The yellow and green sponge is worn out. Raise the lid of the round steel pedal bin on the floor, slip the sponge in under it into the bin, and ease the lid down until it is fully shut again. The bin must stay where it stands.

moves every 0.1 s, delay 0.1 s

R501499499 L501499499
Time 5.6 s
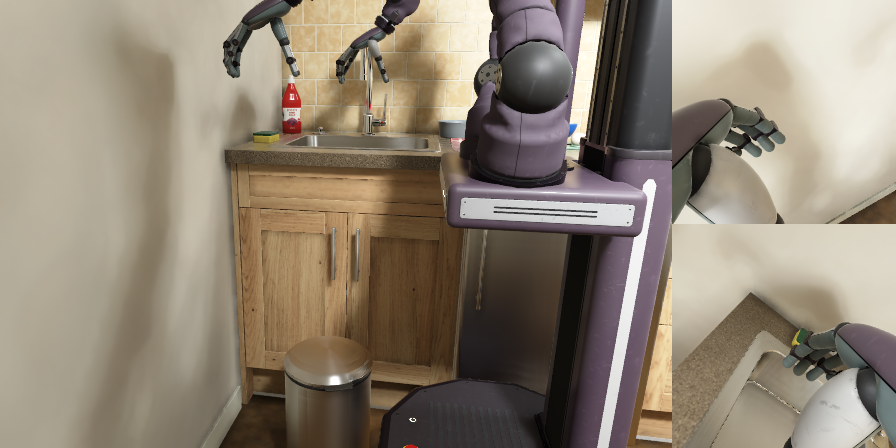C515 R521488640500600500401500517114t515476637i521609641m504609641r487610636l472611618e609404578 L462486532500600500599500483114t515524637i521391641m504391641r487390636l472389618e577422518

hold
Li501500500r500512501l500503502
Li502500500m501500500r501549491l498528508
Li502500500m502500500r502570464l501567494
Lr503556439l505573459
Li501500500r502524454l506540441
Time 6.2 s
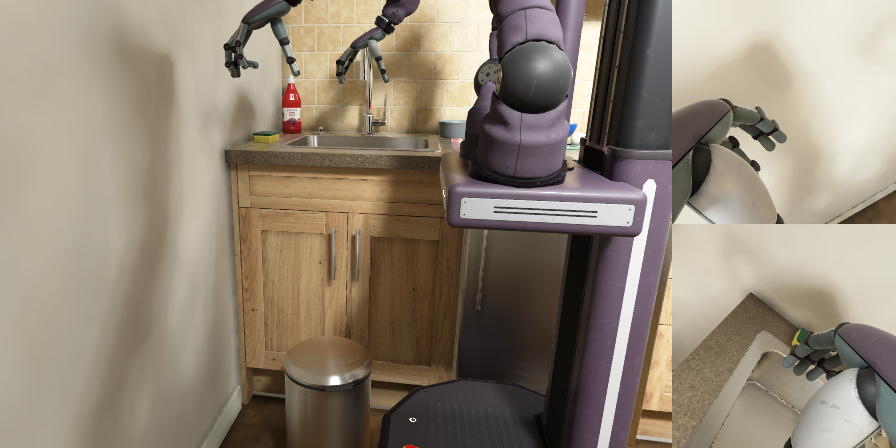C515 R521488640500600500401500517114t515476637i521609641m504609641r487610636l472611618e609404578 L462486532500600500599500483114t515525637i523391641m506391641r489457610l472446619e577422518

Ll504509459
Lr501501492l502498483
Lr500500494l501499494
hold
Ri501500500r500488501l500497502
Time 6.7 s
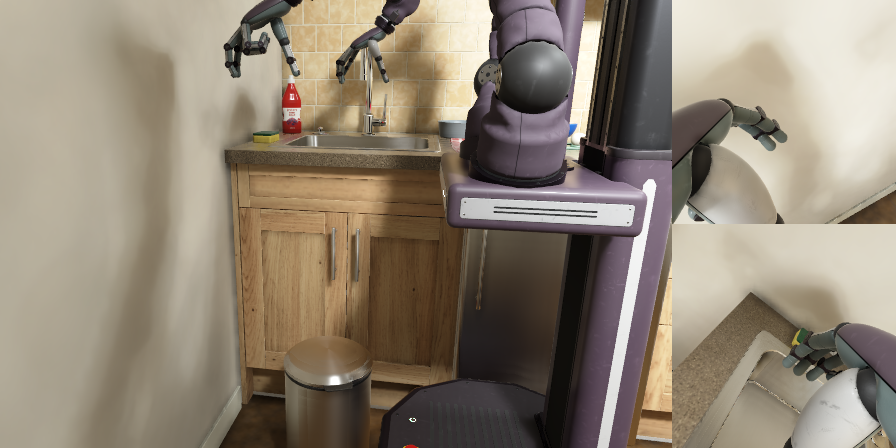C515 R521488640500600500401500517114t515476637i521609641m504609641r487610636l472611618e609404578 L462486532500600500599500483114t515525637i524391641m506391641r491469572l478469564e577422518

Ri502500500m501500500r501451491l498472508
Ri502500500m502500500r502430464l501433494
Rm502500500r503444439l505427459
Rr502476454l506460441
Rl504491459
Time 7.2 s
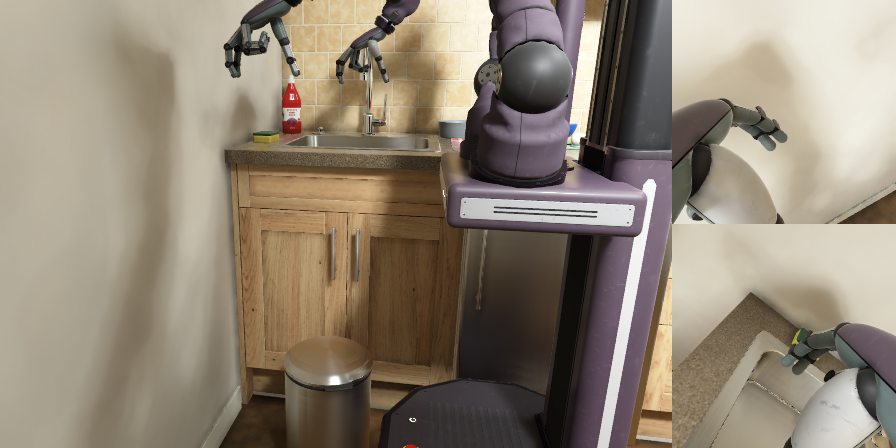C515 R521488640500600500401500517114t515475637i523609641m506609641r490532585l475531593e609404578 L462486532500600500599500483114t515525637i524391641m506391641r491468571l478468563e577422518

Rr501499492l502502483
Rt500501500i500499500m500499500r500500494l501501494 Lt500499501i500501500m500501500
R496501502499502501500t500503501m500498500 L496505495501498502500t500489502i500512500m500512500
R488504507496505502500t500509503i500495501m500495500r500500497l500501497 L489513490503496505500
R478508513492510502500t500501501i501499500m500499500r500501499l500500499 L481525483505492508500t500487501i500511500m500512500
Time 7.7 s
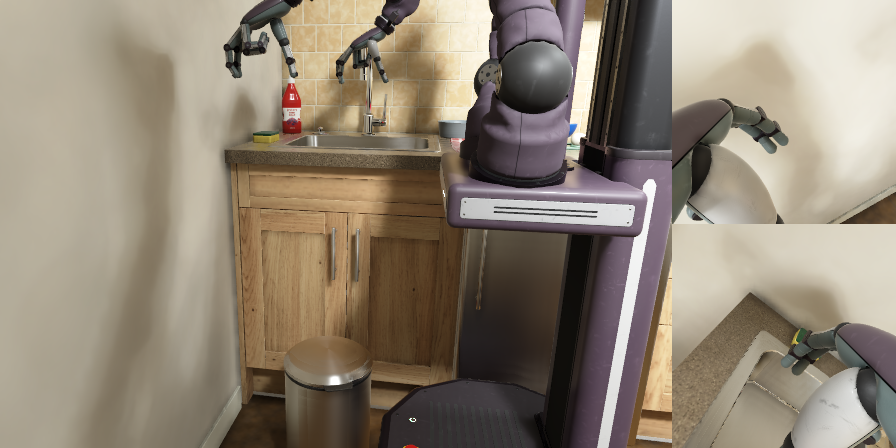C515 R520488640500600499402500518114t515477638i523608641m506608641r491532571l478532563e609404578 L461486531499600500599501484103t515517639i524399641m506399641r491468571l478468563e577422519

R470512518490513503500l500500501 L475534478506490511500t500486500i500512500m500512500
R464515523488516504500t500496499l500500501 L473545474508487512500t500488500i500512500m500512500
R459517526487519505500i500501500 L473553471510484512500t500496501i500501500m500502500r500499499
R457518528487521505500 L478560469513482511500t500486501i499506500m500507499r500499497l500499498
R455518528488522505500 L485565468515481509500t500495500i500504500m500503500r500500499l500500499
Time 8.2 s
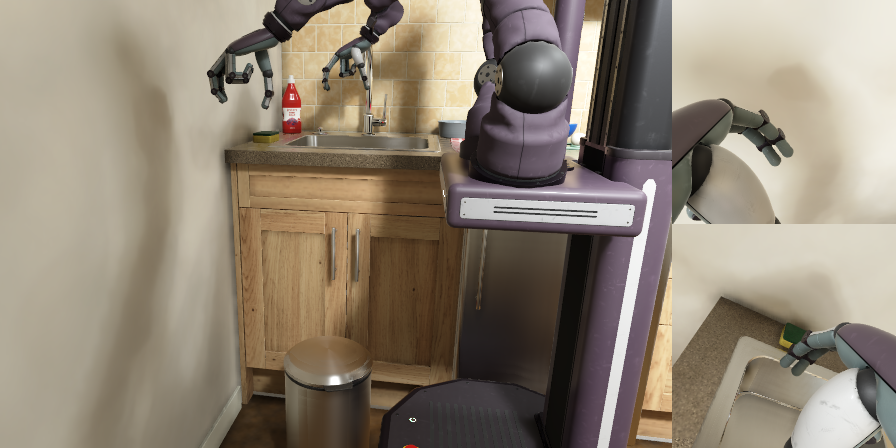C515 R508493647495599486406500535114t515477638i524607641m506607641r491533570l478532563e598407588 L452500524486599508599514498073t515502640i524413641m506413641r491468570l478468563e572425521

R455517528489523505500 L497568470516480505500t500488499i500508499m500507499r500500498l500500498
R456516528490523505500 L509569472516479501500t500507499i500499500m500499500r500500502l500500501
R457516528491524505500 L521567477516480497500i500498500e453484459
R458516528493525504500 L531564481515480494500e453487457
R459515526495526503500 L538561485515481492500e456493461
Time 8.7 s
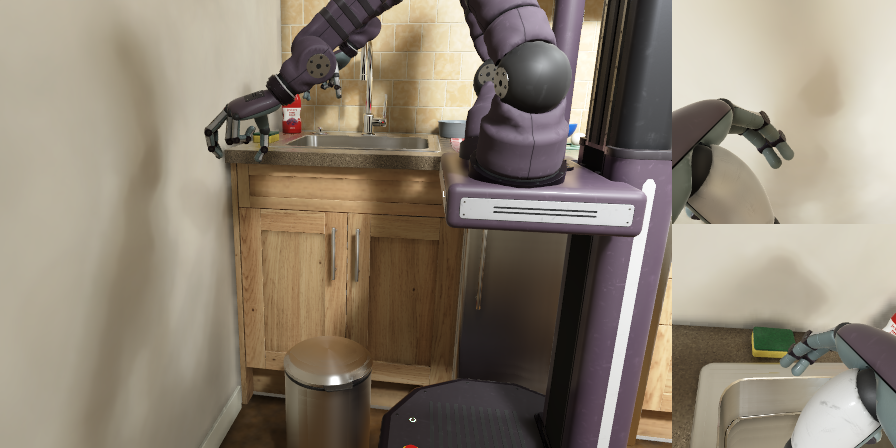C515 R488501659481594473424504565114t515477638i524608641m506607641r491533570l478532563e584414600 L451530513476594524594516531068t515499640i523416641m506416640r491468570l478468562e555421511

R459513526496526502500 L542559488515481490500e458501469
R460512525497526502500 L542560491515483488500
R459511524499526501500 L541561494516483487500
R460510523501527501500 L539562497516484487500
R459509521502527500500 L538563499517485486500
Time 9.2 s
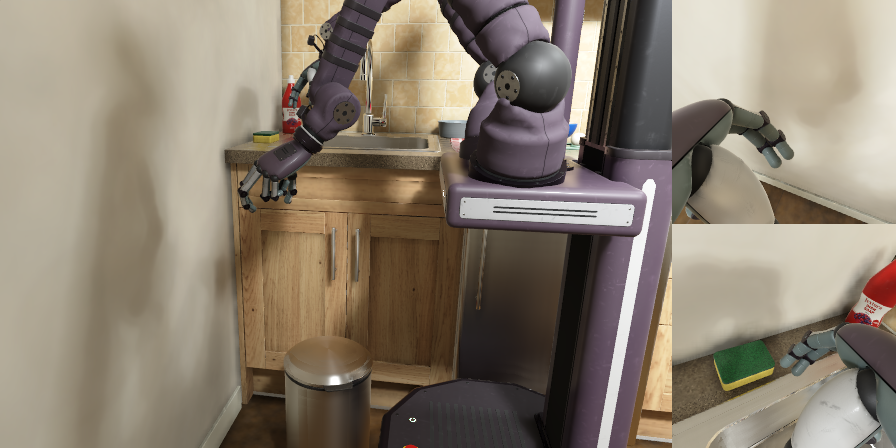C515 R472506669471592475448507585114t515477638i524608641m506607641r491533570l478532563e567420603 L466552510481591537585496553069t515500640i524416641m506416640r491468570l478468562e537421498

R460507520503526499500 L536565501517486486500
R460505519505526497500 L534566503517486485500
R462505517506526496500 L531567506517487484500
R462506515507525496500 L529566508517488484500
R465509512506524496500 L526563509515489484500
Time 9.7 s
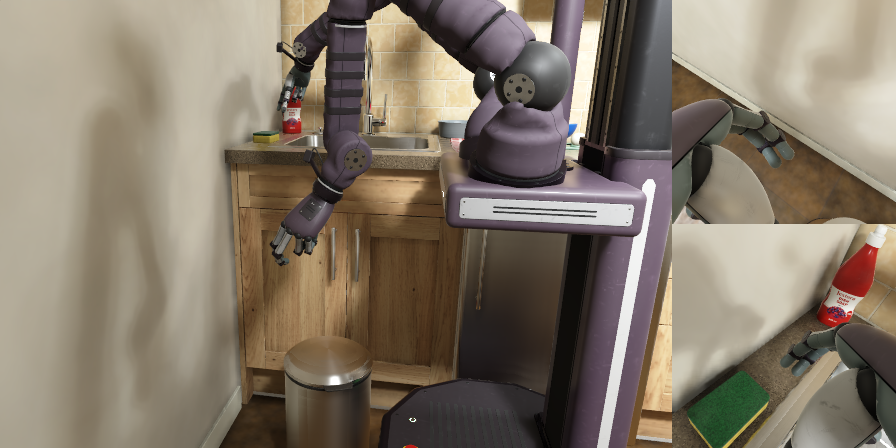C515 R456511678467594489482506598114t515477638i524608641m506607641r491533570l478532563e543430596 L480579512489584554569467565069t515500640i524416641m506416640r491468570l478468562e515436490

R469513509505522497500 L523557509514490485500
R475518505504518498500 L519549509511492487500
R482522502503515499500 L516541507509494489500
R489519500502510500500 L511528504506496493500
R495512499501506500500 L506516502
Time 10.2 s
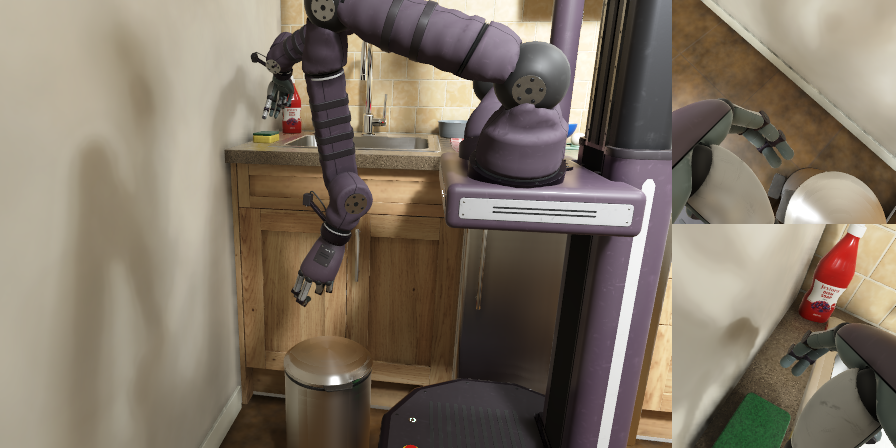C515 R443518683470595504513500599114t515477638i524608641m506607641r491533570l478532563e526448591 L489602517497573568550442565069t515500640i524416641m506416640r491468570l478468562e500458481

hold
hold
hold
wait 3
R502497498 L501499499
hold
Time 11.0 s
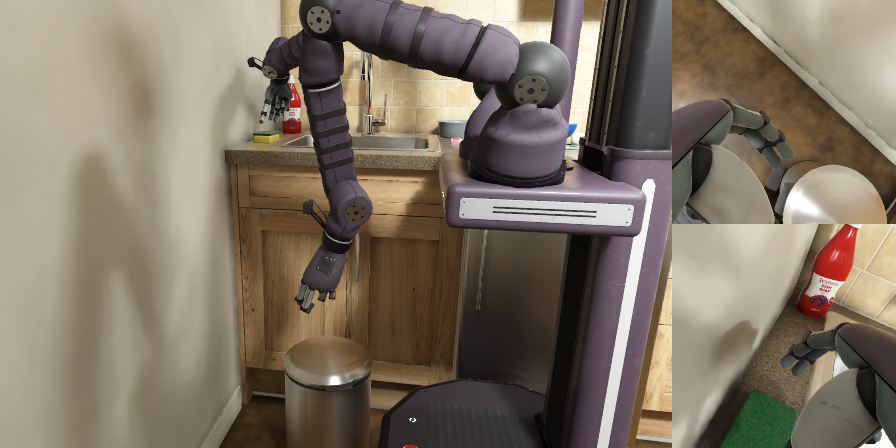C515 R442521683470595506516499599114t515477638i524608641m506607641r491533570l478532563e523453590 L490605518497572569548440564069t515500640i524416641m506416640r491468570l478468562e497462479

hold
R501497498
hold
hold
R502506496500500501500 L503507500502499497500
R503513494499500502500 L506515502503497495500
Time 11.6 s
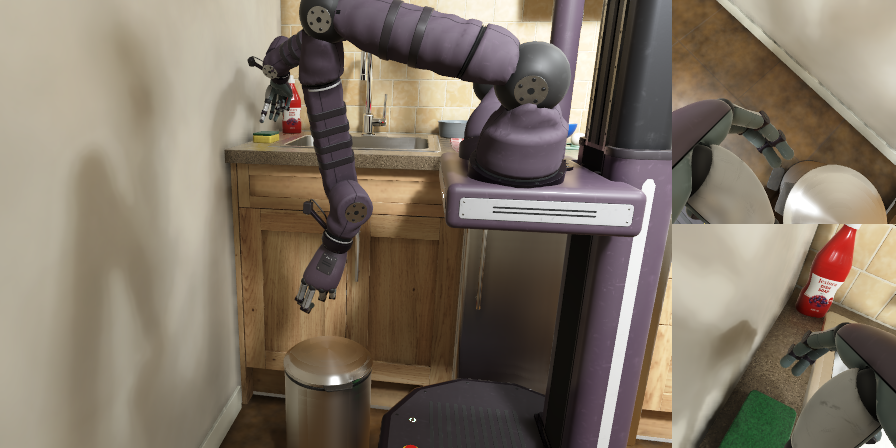C515 R442520683470595506516499599114t515477638i524608641m506607641r491533570l478532563e524452590 L490605518497572569548440564069t515500640i524416641m506416640r491468570l478468562e497462479

R503521493 L508524504505496493500
R502525493 L510530505506494491500
R501526495 L511535506507493490500
R499524497 L513539506507492489500
R499520499 L513542506508491488500
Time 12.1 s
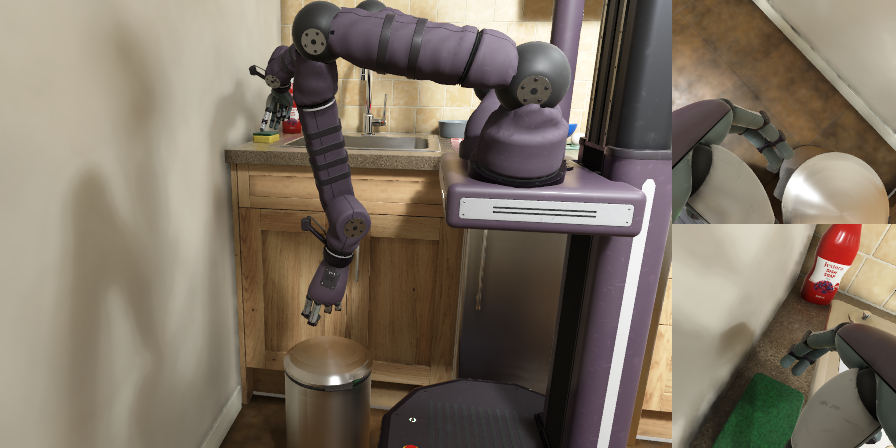C515 R442528681469595505516501599114t515477638i524608641m506607641r491533570l478532563e522453588 L493614520500568574538432563069t515500640i524416641m506416640r491468570l478468562e494472476

R500516499t500508502i500495500m500494500 L513544507508490487500
R500509499t500516502i500489500m500488500 L512544507508489487500
Rt500515501i500489500m500488500 L512543506507489488500
Rt500510500i500489500m500488500 L512542505507488488500
Rt500503500i500489500m500489500 L511541504507488488500
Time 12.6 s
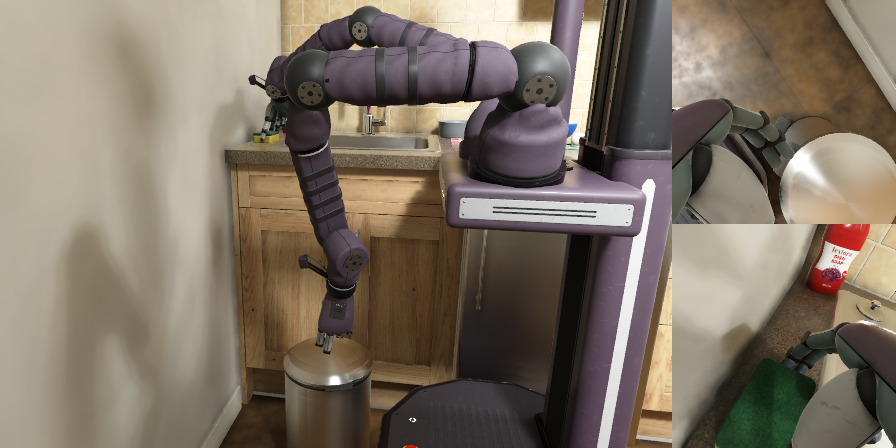C515 R442534681468595505516500599091t515491640i524598641m506597641r491533570l478532563e521456588 L498631523500559581516421558069t515500640i524416641m506416640r491468570l478468562e492492469

Rt500504500i500496500m500495500 L509538503506488489500
Rt499498500i500495500m500495500 L508535502505489490500
Ri500495500 L506531502504490492500
Ri500495500 L505527501504491493500
Rt500505501i499500500m500499500 L503524500503492494500
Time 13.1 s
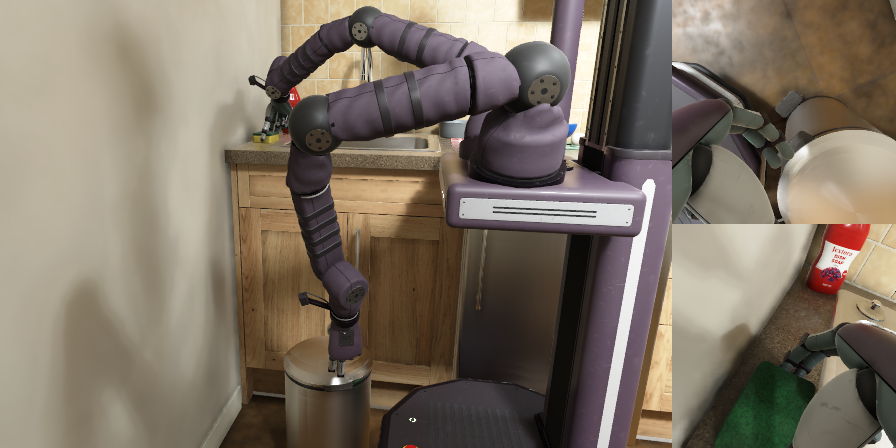C515 R442534681469595505516500599084t515490640i524589641m506589641r491533570l478532563e521457588 L501646525495553585495415552069t515500640i524416641m506416640r491468570l478468562e494510464

Rt501511501i499498500m500497499r500500498l500500498 L503520499502494496500
Rt501516502i499495500m500494499r500500496l500500497 L502514499501496498500
Rt500515501i500494500l500500497 L501507499
Rt500513500i500493499m500493499r500501496l500501497
R501497499t500511500r500501496l500501497
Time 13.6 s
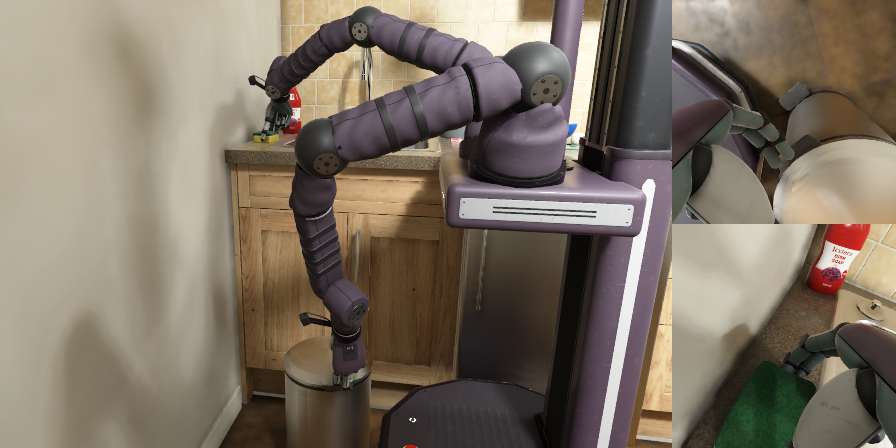C515 R442534681469595505516500599075t515498641i523588641m506587640r491533566l478532560e521457588 L502654525491550586486414549069t515500640i524416641m506416640r491468570l478468562e496518463

R502491499t500510500i500493499m500492499l500501497
R503481499t500507500i500494500r500501497l500501497
R505471499t500505500i500495500m500495500r500501497l500501497
R505464500t500503500m500497500r500501497
R506462500t500503500i500497500r500501499
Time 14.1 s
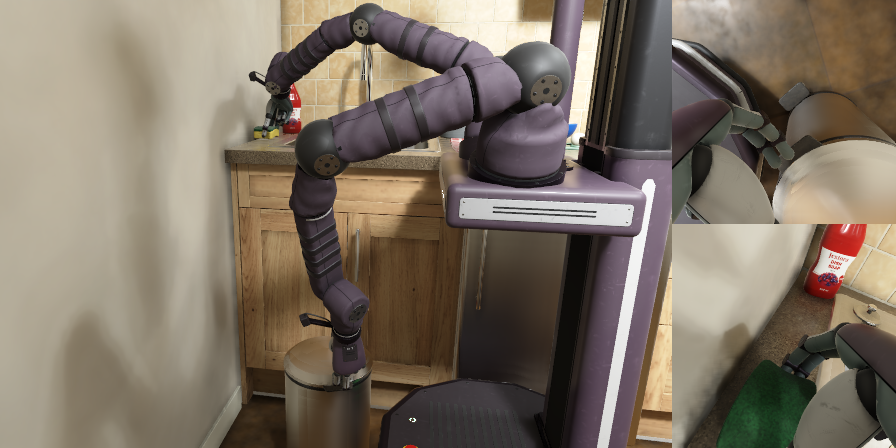C515 R442530681469595505516500599067t515501640i524584640m506582640r491534561l478534555e522454588 L502654525491551586486414549069t515500640i524416641m506416640r491468570l478468562e496518463

R505465499t500503500i500498500m500498500r500500502l500500501
R504475499t500503500r500499504l500499503
Rt500503500i500498500r500498504l500499504
R501494499t500502500r500499504l500499503
Ri500498500m500498500r500499503l500499503
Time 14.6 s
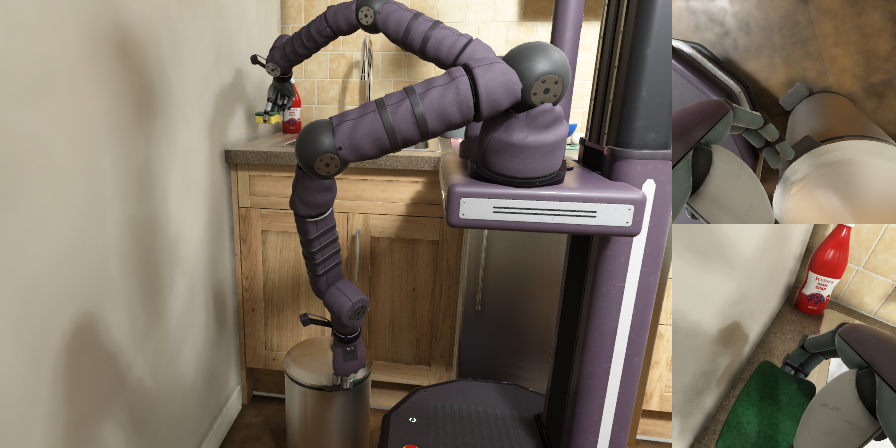C515 R444519681468595505516500599071t515498640i524585641m507583641r491534563l478533557e525448588 L502654525491551586486414549069t515500640i524416641m506416640r491468570l478468562e496518463

R501498499r500500503
Rl500500502
R504498493499499500500r500500502 L500502500
R509497483497495500500l500500501 L500507500500499499500
R514496470494491499500e518469494 L500511500500498499500
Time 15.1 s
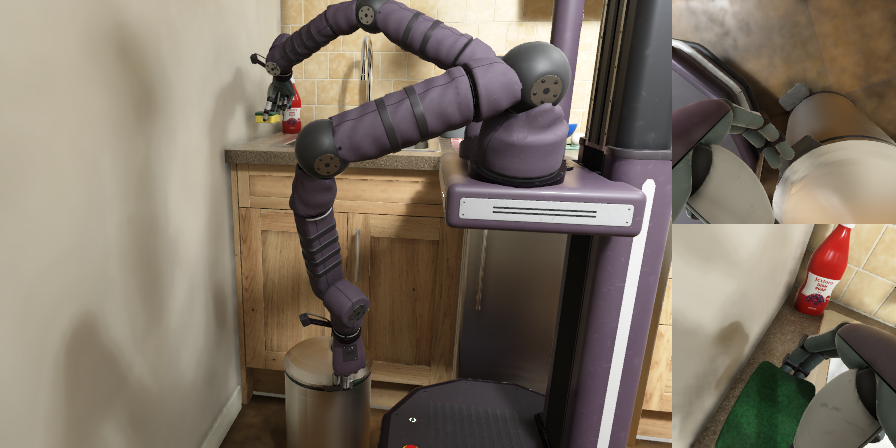C515 R444518681469595505516500599073t515497640i524585641m507584641r491533567l478532560e525448588 L502654525491551586486414549069t515500640i524416641m506416640r491468570l478468562e496518463

R519494459492488499500e526460494 L499514499
R523494450489485498500l500500501e533456495 L499515499500498500500
R526494442488482497500e538456497 L499516499499498500500
R528495438487481497500t501503500 L499520498499498500500
R529496435486480497500 L500529498
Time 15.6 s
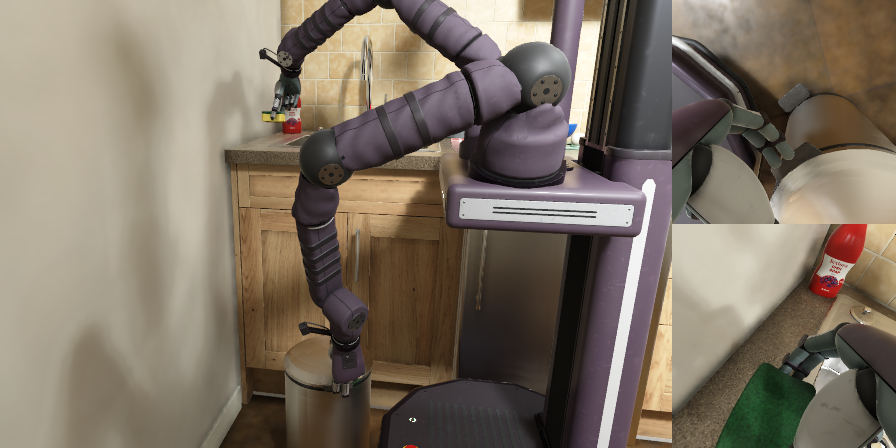C515 R451517664471595489500512599073t515497640i524585641m507584641r491533568l478532561e535432585 L501660525489551585484414549069t515500640i524416641m506416640r491468570l478468562e498523464

R529496435485480497500r500499501 L500533499
R529497435485480497500 L501532502
R529498435485481497500 L499525506
R529499435485481497500 L498517511
R529500435485481496500 L497509515
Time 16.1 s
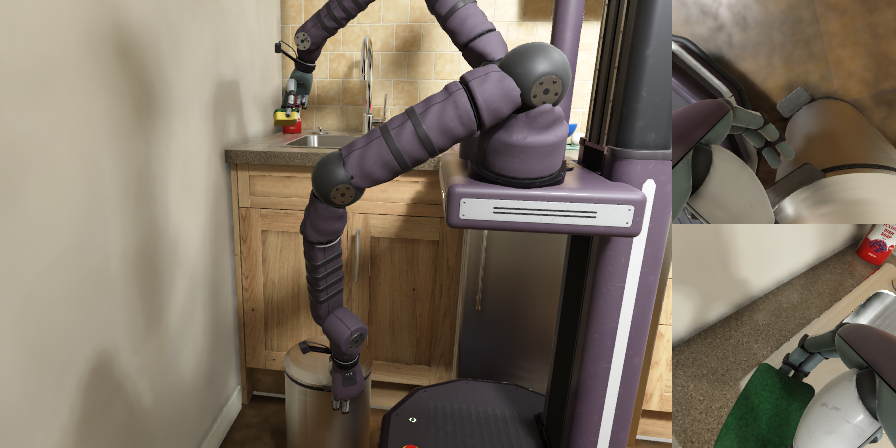C515 R463516638481591464475531592073t515497640i524585641m507584641r491532569l478532562e553419586 L501672526489551585484414549069t515500640i524416641m506416640r491468570l478468562e503533469

R529501435484481496500 L497503517
R529503435484481496500 L497499514
R529505435485481497500 L498497510
R530508435485481497500 L499492506
R530511435486481497500 L500487503
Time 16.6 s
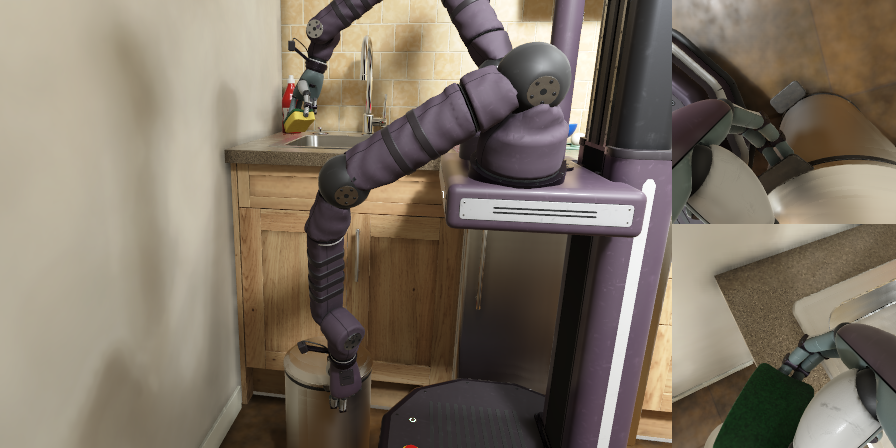C515 R474517613496584445457548576073t515497640i524585641m507584641r491532569l478532562e565414589 L500674531488551585484415549069t515500640i524416641m506416640r491468570l478468562e505535477

R530517437486481497500 L500478502
R529525440488482498500 L500469501
R529535446490483499500 L498458504500501498500
R529544453494483500500 L496449509499502495500
R529552461497483502500 L493443515498503492500m501502500
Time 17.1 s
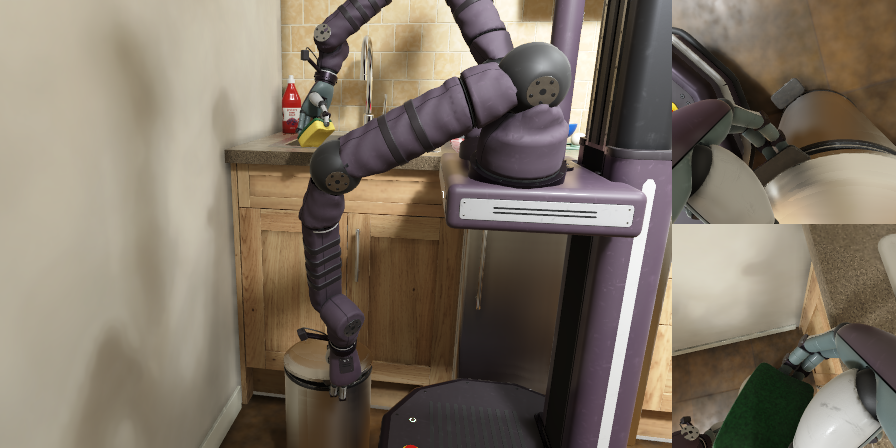C515 R488524586516571432440562551073t515497640i524585641m507584641r491532569l478532562e567413590 L499665533489552585483415550070t515500640i524416641m506415640r491468570l478468562e501526476

R529557468500483504500 L492441521497504491500
R530560472502483505500 L490442526497504490500
R531560474503482506500 L489444531497505490500m500503500e514441560
R532561476504481507500 L488447536497505490500
R533561478505480508500 L488450539497505490500m500504500
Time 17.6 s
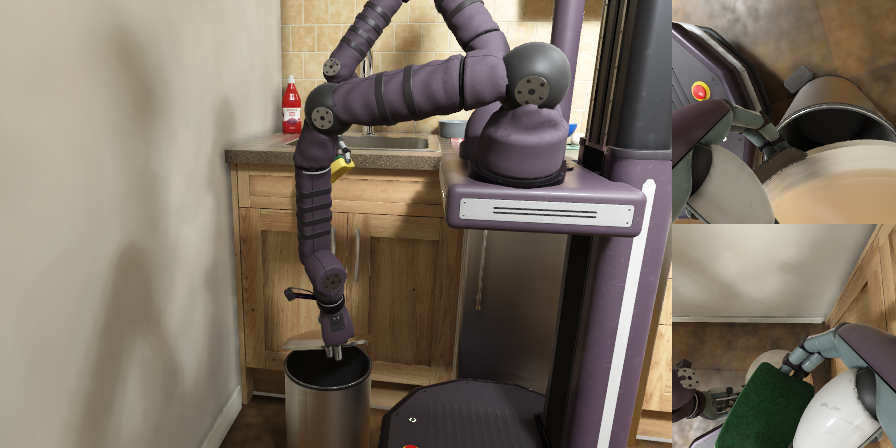C515 R501547573529572437427560534073t515497640i524585641m507584641r491532569l478532562e558418593 L496643540499555583476419553070t515500640i524416641m507414641r491468570l478468562e499501495

R533561479505480509500 L488454543497505490500
R533561480506480509500 L487457547497505490500m500503500
R533561481506480509500 L485461550497504491500
R533561481506479509500 L485465553497504491500m499501501
R532558483506480509500 L485469554498504491500m499500501
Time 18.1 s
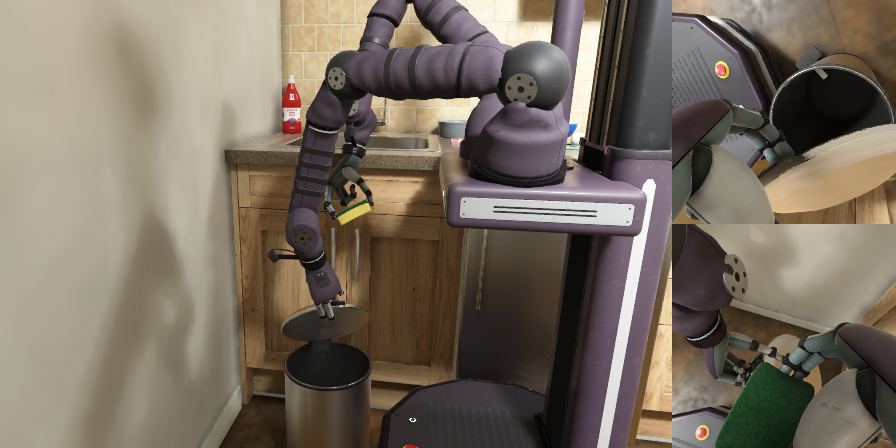C515 R514573565537579452414549515073t515497640i524585641m507584641r491532569l478532562e545430598 L492625557512558580469425559068t515500640i524416641m507418640r491468570l478468562e508487513

R529554485506482509500 L485473555498505490500
R523547487505485508500 L487477551498504492500
R518540489504488506500 L489482544498503494500
R512529492503492504500 L492487535m501500499
R507517496 L494491525
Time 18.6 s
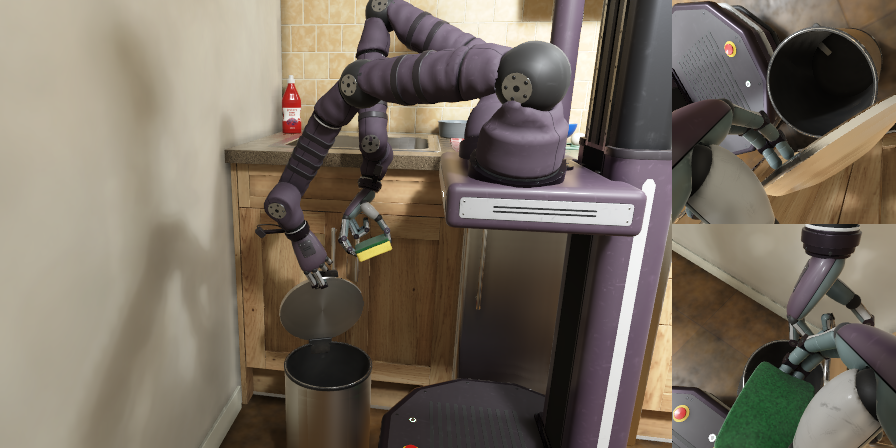C515 R524593561538586466408539497073t516497640i524585641m507584641r491532569l478532562e531448599 L487615576523559577464431563069t515500640i524416641m506417641r491468570l478468562e515492521

R504507498 L496494516
hold
Lm500499500
hold
hold
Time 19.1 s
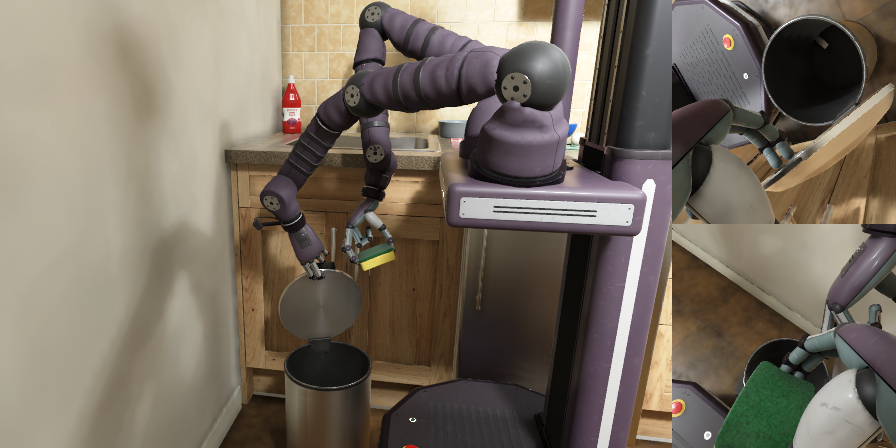C515 R526599560537588469407537493073t516497640i524585641m507584641r491532569l478532562e528452598 L484612585525559577463433564069t515500640i524416641m507416640r491468570l478468562e517497523

hold
hold
R500500499
R499500499
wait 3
R503509498501498502500 L502500497
R506521496502495503500 L502502494t500496500i500502500m500502500r500500499
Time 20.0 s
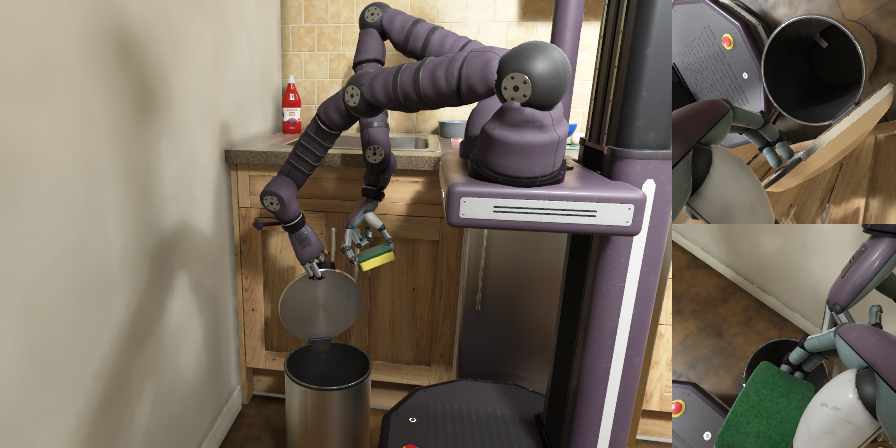C515 R526599560537588469407537493073t516497640i524585641m507584641r491532569l478532562e527453598 L484613585525559577463432564069t515500640i524416641m507416640r491468570l478468562e517497523

R508534494503493504500 L503502494t500491501i500504500m500504500r500500496l500500497
R508544493504492505500e476548489 L502502495i500505500m500505500
R506553493505492506500e475557487 L502502496t500498500i500505500m500505500r500500501l500500501
R503559493505493506500e476563484 L502502496i500505500m500505500
R498563494505494506500 L502502496t500501499i500505500m500505500
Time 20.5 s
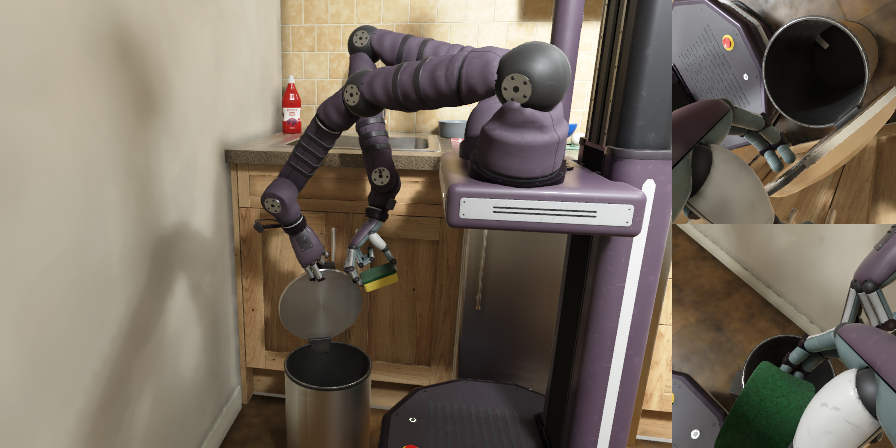C515 R528616558534591477406532486073t516497640i524585641m507584641r491532569l478532562e520467596 L485614583525559577463432564056t515493640i524422641m507422640r491468568l478468561e517496523

R494565495504496506500 L502501497t500498499i500505500m500505500
R490566496504498506500 L502501497t500497500i500504500m500504500
R486566498504500506500 L502501497t500497500i500505500m500505500
R481565499504502505500 L502502497t500497500
R477563500503504505500 L502502496t500497500i500504500m500504500
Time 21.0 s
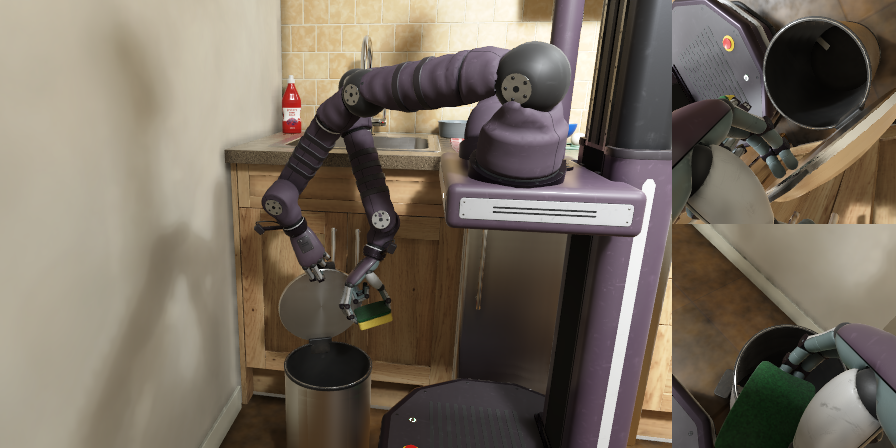C515 R524642557529594483405526483073t516497640i524585641m507584641r491532569l478532562e515494590 L486615582525559577463432564045t516490639i524430641m507430640r491467570l478468562e517496522

R473561501503506505500 L502502496t499497500i500503500
R471559503502507504500 L502502497t499496500i500504500m500504500
R470556503502508504500 L502501497t500496500i500503500
R470552504502508503500 L502501497t500495500i500505500m500505500
R472545503502508503500 L502501497t500495500
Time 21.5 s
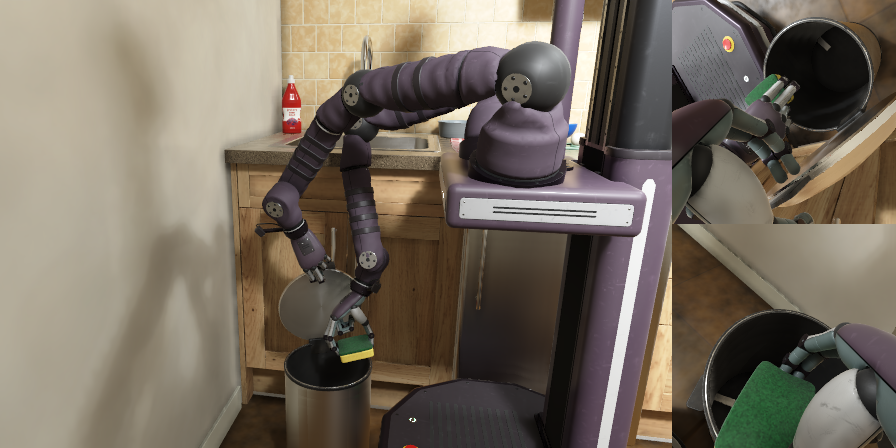C515 R513667558522596484403521492073t516497640i524585641m507584641r491532569l478532562e517517585 L486616581525559577463432564034t515485639i523436641m506436640r491467570l478468562e516496522

R474538504501508503500 L502501497t500496500i500502500
R479530503501507502500 L502501497t500496500
R483522503501505502500i500498500m500498499 Li500502500m500502500
R489513501501503501500t499499500i500502500m500502499 Lt500498500i501500500m500500501
Rt499491501i500510500m500511500r500500501l500500501 Li500499500m500499500
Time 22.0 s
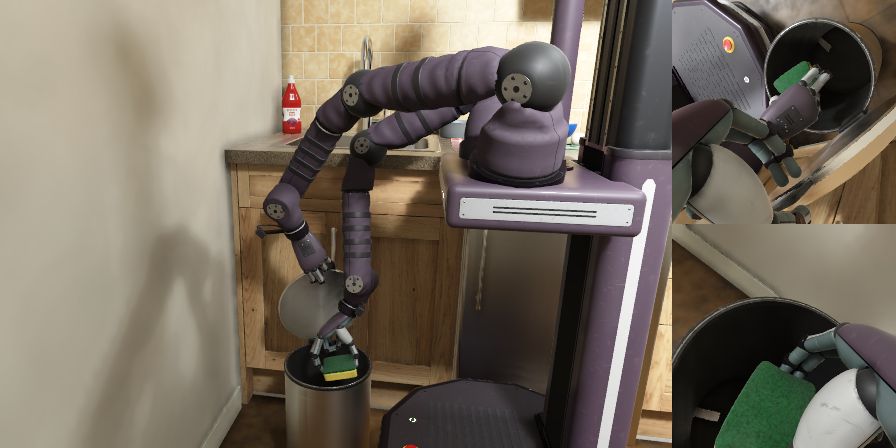C515 R503681559519597483402519502074t515497640i524586641m507585641r491532569l478532562e522532580 L487617580525559577463432564024t515478639i524440641m506440640r491467570l478468562e516496522

R498502500t500489501i500514500m500515500 Li500499500
Rt500490500i500512500m499512500
Ri500506500
Rt500498499
hold
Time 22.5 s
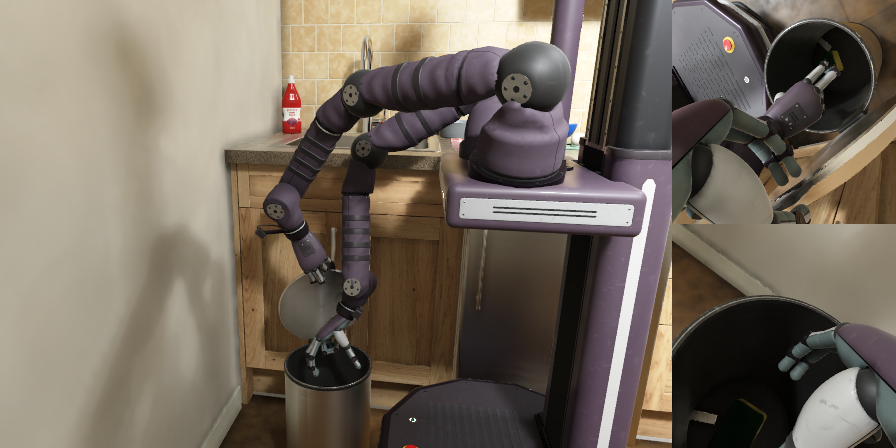C515 R502683560518597483402519503105t515482640i524602641m506602641r491532570l478532563e523534578 L487617580525559577463432564025t515478639i524439641m507438640r491467570l478468562e516496522

hold
hold
hold
R508489498500498500500
R515478497500496500500
R523466496500493499500
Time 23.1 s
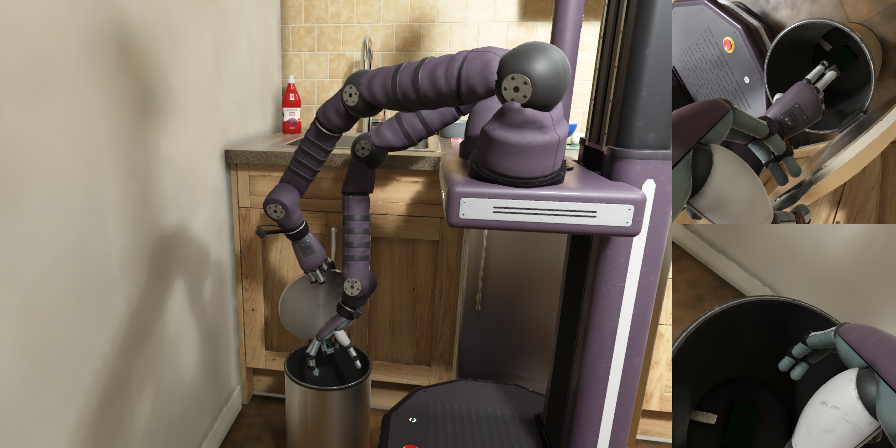C515 R503682559518597483402519502105t515482639i524602641m506602641r491532570l478532563e523533579 L487617580525559577463432564025t515478639i524439641m507438640r491467570l478468562e516496522

R529457495499492498500
R533449495499491497500
R535442495498491497500
R534437495498491496500
R533434496497493496500
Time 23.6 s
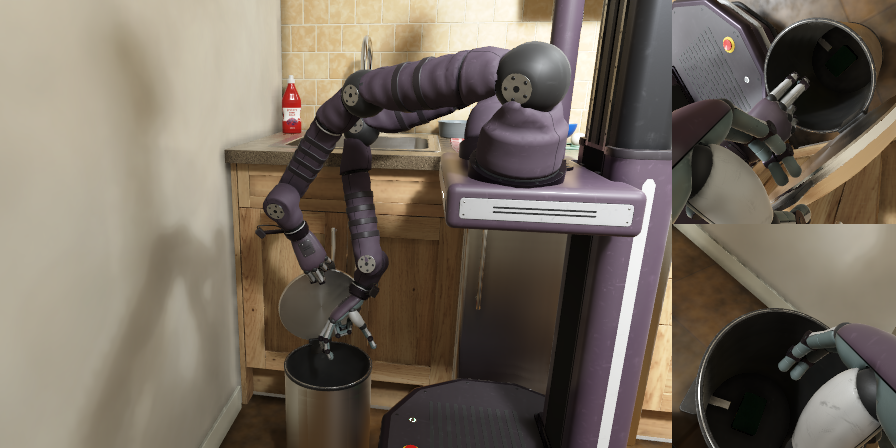C515 R514665558522596485403521492105t515482639i524602641m506602641r491532570l478532563e517517584 L487617580525559577463432564025t515478640i524439641m507438640r491467570l478468562e516496522

R529432497497494496500
R526431498497496495500 L501499498
R521430499496498494500 L502501494
R517428500496500494500 L504503487
R512428502495503493500 L506506479501499501500
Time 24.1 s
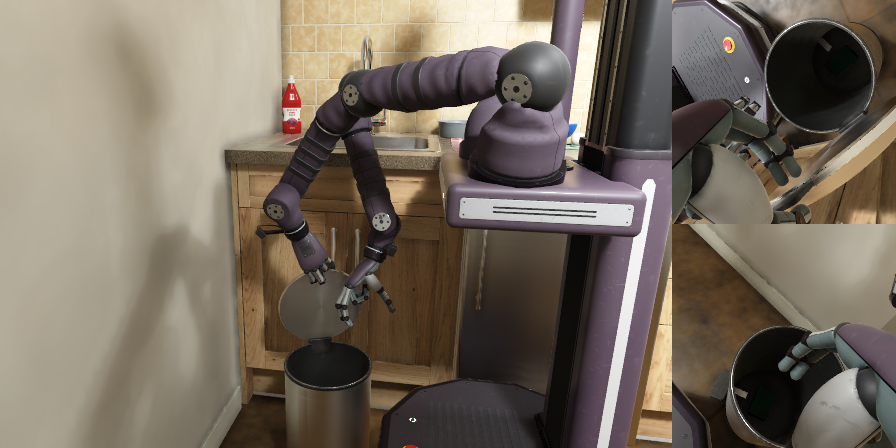C515 R525638557528595483405525484105t515482639i524602641m506602641r491532570l478532563e515492590 L487617580525559577463432564025t515478639i524439641m507438640r491467570l478468562e516496522

R507428504495505493500 L507509471501499503500t500502500i500497500m500498500
R502433505495507493500 L510513462502498505500
R498439506495508493500 L512516455502497507500t500505500i500495500m500495500
R495448505496508494500 L513519452503496508500i500497500
R493458505496507495500 L514523451503496509500t500505500i500496500m500495500
